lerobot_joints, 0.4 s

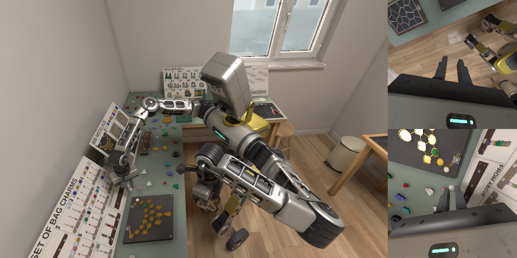R joints 106 18 -127 68 -62 68 -52, 549 -136 104, 0 1 -100, 100 3 0, 14. L joints 123 55 -91 115 120 -105 3, 341 215 317, 0 -1 -100, -87 -49 1, 24. Torso joints 386. Base. Camera 543 464 877, -41 -66 -63, -85 53 -1
{"right_j1.pos": 106.5, "right_j2.pos": 17.8, "right_j3.pos": -126.6, "right_j4.pos": 68.4, "right_j5.pos": -61.9, "right_j6.pos": 68.1, "right_j7.pos": -51.7, "right_grip.pos": 13, "left_j1.pos": 123.5, "left_j2.pos": 55.4, "left_j3.pos": -91.1, "left_j4.pos": 115.5, "left_j5.pos": 119.5, "left_j6.pos": -104.8, "left_j7.pos": 3.2, "left_grip.pos": 22, "t1.pos": 385.9, "forward.pos": 0.0, "left.pos": 0.0, "turn_left.pos": 0.0}

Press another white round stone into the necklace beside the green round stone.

{"right_j1.pos": 106.5, "right_j2.pos": 15.6, "right_j3.pos": -126.0, "right_j4.pos": 68.9, "right_j5.pos": -61.9, "right_j6.pos": 68.0, "right_j7.pos": -49.1, "right_grip.pos": 0, "left_j1.pos": 123.4, "left_j2.pos": 55.4, "left_j3.pos": -91.1, "left_j4.pos": 115.5, "left_j5.pos": 119.5, "left_j6.pos": -104.8, "left_j7.pos": 3.2, "left_grip.pos": 22, "t1.pos": 385.9, "forward.pos": 0.3, "left.pos": 0.0, "turn_left.pos": 0.0}
